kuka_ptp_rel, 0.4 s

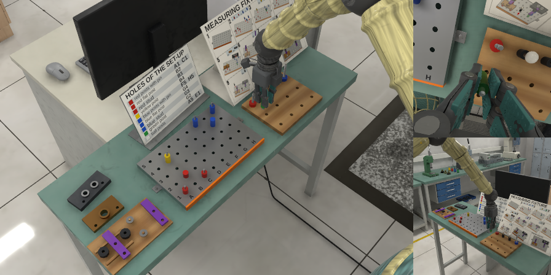R joints 122 12 -8 87 -1 -35 -20, 814 -415 102, 0 -1 -100, 10 -100 1, 13. Torso joints 767. Camera 136 357 1212, 48 -38 -79, -64 -77 -3

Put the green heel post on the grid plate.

PTP_REL {A1 0.58, A2 -6.95, A3 2.37, A4 3.49, A5 2.93, A6 2.21, A7 4.64}
GRIP(0.3)
